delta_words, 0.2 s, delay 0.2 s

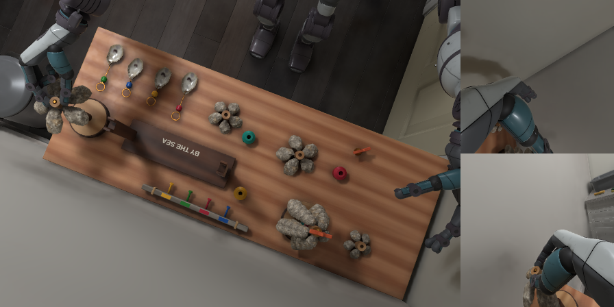R -409 923 197, 5 55 -83, -100 0 -6, 7, tips 22 38 153, 24 77 154, 9 55 79. L 382 832 -69, -80 14 -58, -59 -29 75, 119, tips 21 14 152, 30 -130 154, 6 -130 154. Base. Camera 1166, 0 100 8, 100 0 0

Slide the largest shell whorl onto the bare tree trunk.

R down 14 close 7t501510497i502489497m500500500 L right 0i500500500m500500500 B500500500
